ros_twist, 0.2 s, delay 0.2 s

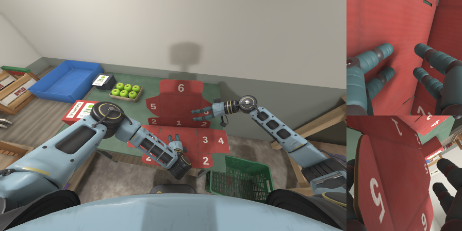R 480 -128 156, 21 83 -52, -73 48 48, 95, tips 19 -62 131, 19 49 131, -19 49 131, -19 -50 131. L 375 -3 31, 73 11 -67, 66 10 74, 26, tips 19 20 131, 19 -22 131, -19 -22 131, -19 21 131. Base. Head 0 55. Camera 122 -1 639, 58 0 -82, 0 -100 0

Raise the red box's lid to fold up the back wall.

right_twist: {linear: {x: 0.143, y: -0.138, z: -0.023}, angular: {x: 0.09, y: 0.51, z: -0.45}}
right_gripper: {position: 0.073}
right_thumb: {thumb_x: 0.000, thumb_y: 0.054, thumb_z: 0.007}
right_index: {index_x: 0.000, index_y: -0.068, index_z: 0.000}
right_middle: {middle_x: 0.000, middle_y: -0.068, middle_z: 0.000}
right_ring: {ring_x: 0.000, ring_y: 0.063, ring_z: 0.000}
left_twist: {linear: {x: 0.000, y: 0.001, z: 0.002}, angular: {x: 0.00, y: 0.00, z: 0.00}}
left_gripper: {position: 0.046}
left_thumb: {thumb_x: 0.000, thumb_y: 0.000, thumb_z: 0.000}
left_index: {index_x: 0.000, index_y: 0.004, index_z: 0.005}
left_middle: {middle_x: 0.000, middle_y: 0.000, middle_z: 0.000}
left_ring: {ring_x: 0.000, ring_y: 0.000, ring_z: 0.000}
cmd_vel: {linear: {x: 0.000, y: 0.000}, angular: {z: 0.00}}
head: {pan: 0.00, tilt: 0.00}
